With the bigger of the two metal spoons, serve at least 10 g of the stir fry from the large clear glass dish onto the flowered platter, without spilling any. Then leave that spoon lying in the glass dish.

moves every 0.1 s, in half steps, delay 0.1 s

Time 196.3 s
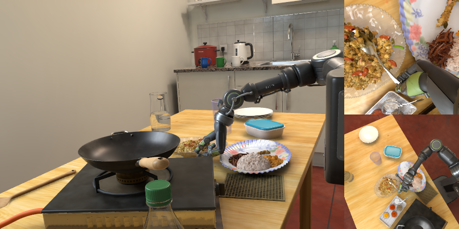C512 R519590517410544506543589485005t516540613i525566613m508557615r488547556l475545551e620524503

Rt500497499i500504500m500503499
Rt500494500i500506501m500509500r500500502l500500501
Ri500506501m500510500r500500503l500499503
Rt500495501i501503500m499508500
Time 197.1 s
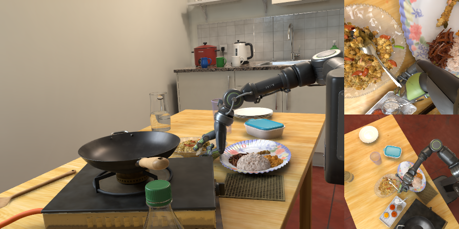C512 R519590517410544506543589485019t516533613i525569614m507568614r488546560l475543556e620524503

R505500496r500501503l499500501
hold
R504500498m500501500
hold
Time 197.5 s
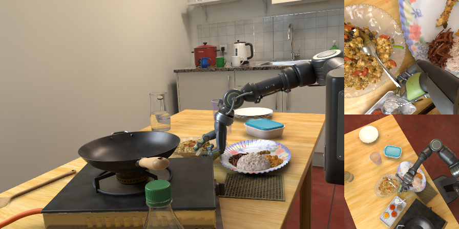C512 R519590516410544506543589485019t516533613i525568614m507567614r488546563l474543558e621525503

hold
hold
R504500498500500500500
Rm500502500
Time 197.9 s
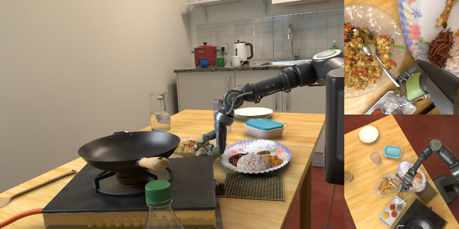C512 R519590516410544506543589485019t516533613i525568614m507567614r488547564l474543558e621524503

hold
hold
hold
hold
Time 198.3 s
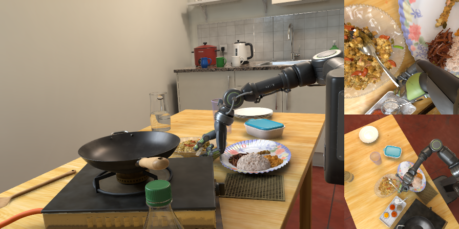C512 R519590516411544506543589484019t516533613i525568614m507568614r488547564l474543558e621524503

R500502500500504500500
R496504502500508500500t500503500i500497500m500499501
Rt500505500i500495499m500496500
Rt500505500m500495500
